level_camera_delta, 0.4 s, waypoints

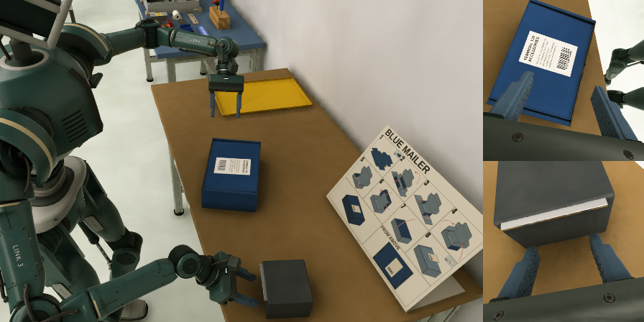R 66 874 516, 77 64 6, 7 1 -100, 60. L -20 700 1033, 0 76 -64, -100 -1 -1, 70. Base. Camera 1763, 3 66 75, 100 -4 0

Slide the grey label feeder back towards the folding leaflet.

R519505500500498500500 L500500500 B500500500
